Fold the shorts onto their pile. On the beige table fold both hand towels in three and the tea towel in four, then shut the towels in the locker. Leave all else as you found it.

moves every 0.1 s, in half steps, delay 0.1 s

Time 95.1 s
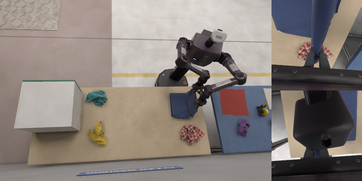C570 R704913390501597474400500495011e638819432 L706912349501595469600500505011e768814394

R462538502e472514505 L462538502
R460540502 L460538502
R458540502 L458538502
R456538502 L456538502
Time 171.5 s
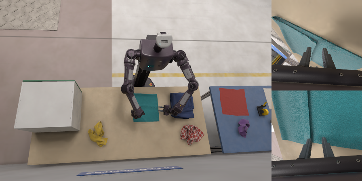C570 R548956350507588547504547412026e518845372 L615955353439573531505542409028e673847387

R498460462480500500500 L495462464484510475500
R500466460478500498500 L496470460483510473500
R502478460480500498503 L496480460483508473503
R500492458482500500500 L494492458486506475500
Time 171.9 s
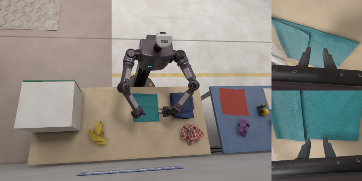C570 R548948341508594532504532405031e510837371 L615948344456586525504530405031e669837383

R502504454482500500500 L492504457486506475500e442504477
R502512454482500500500 L494516452486506475500e432516480
R502520454484500500500 L493524450485504473500e422526483
R501528450484500500500 L491532449485504473500e411540490
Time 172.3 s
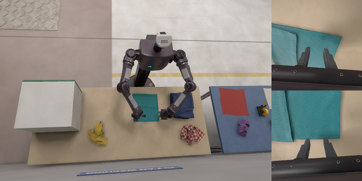C570 R548949331509598519504519402034e510837371 L613948334474595517505519402034e659835378

R502530454484500500503 L490536455486504477503e411552496
R502518474 L494522474491502485500
R502506496496500500500 L499506494
hold
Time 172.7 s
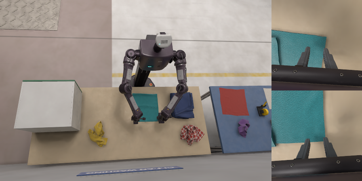C570 R549955321509599510504509401034e516842371 L611955324491599509504509401034e643843377

R500496504
hold
hold
hold
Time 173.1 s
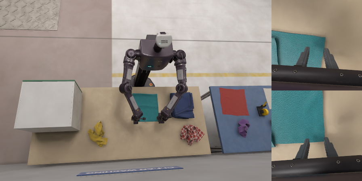C570 R549955321509599509504509400037e515842371 L612955324491599508505509400037e643843377

hold
hold
hold
hold
R501496506 L503496508
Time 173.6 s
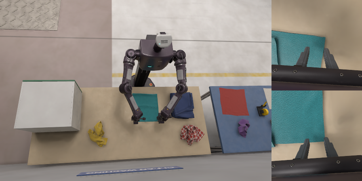C570 R549955321509599509504509400037e515842371 L612955324491599508505509400037e643843377

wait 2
R500498504
hold
R500500504 L502500504
R500514502 L504514502
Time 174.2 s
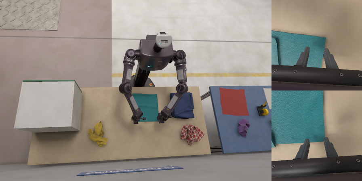C570 R549955321509599509504509400037e515841371 L612955324491599508505509400037e644843377

R502530498 L506532497
R502536496e543548510 L506536497
R500530498e537544511 L504530500
R498524502e533534511 L504522502
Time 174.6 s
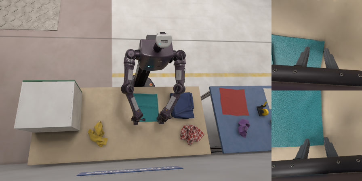C570 R549961320509599509504509400037e520847372 L613961323491599508505509401037e639848378

R500516504 L502516504
R499512506 L501512506
R501508506 L501510506
R499504506500500500497 L503504506500500500497
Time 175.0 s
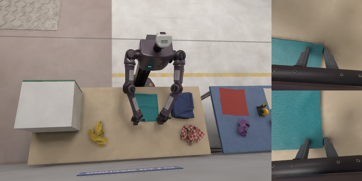C570 R549965320509599509504509400037e524852374 L613965322491599508505509400036e635852379

R499504506500500500496
R499504506500500500509 L503504506500500500490
hold
hold
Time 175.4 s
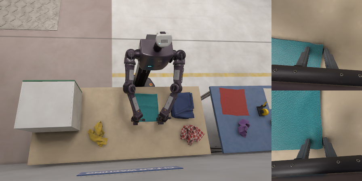C570 R549965320509599508504508400033e524852374 L613965322491599507505508400031e634853380

L501502510502502500509
hold
hold
hold
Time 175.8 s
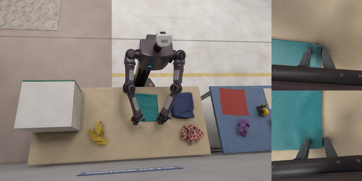C570 R549965320509599508504508400035e524852374 L613965322491599508504508400027e634853380

hold
hold
R500502504502500500494 L502504502500500500495
R501502506 L503504506
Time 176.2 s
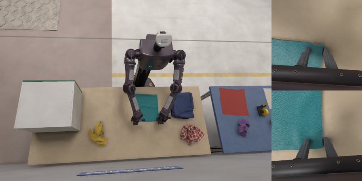C570 R549965320509599508504508400036e524852374 L613965323491599508504509400035e634853380

R499502510500500500490 L503504508500500500490
R499502512500500500490 L501504510
R499502512500500502490 L501502512500500502490
R499502512 L502502516500500502490
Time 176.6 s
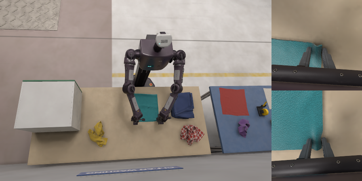C570 R549965320509599508504508400026e523852374 L613965323492599508504508400025e635853379

R499500514500500500490 L502502518502500500490
R499500514500500498490 L502502518502500500490
R499502512500500500492 L502502516502500500490
R497502510 L502502516
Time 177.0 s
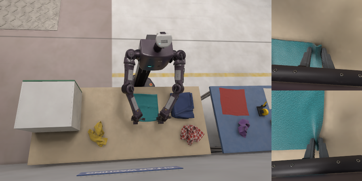C570 R549965322509599509504508400007e521851373 L613965324491599508504509400018e638851379

R499502510 L501500512500500500493
R499502512 L501500512500500500493
R499502512 L503502510
hold
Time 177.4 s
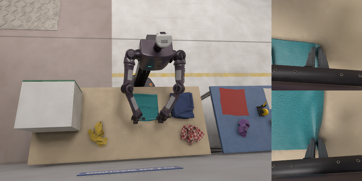C570 R549965323508599508505508400007e519850373 L613965326491599508504509400007e639851379

hold
hold
R499484510 L501484510498498500500
R497466512498500498500 L501466512496498500500
R499454512496500498500 L501454512496500500500
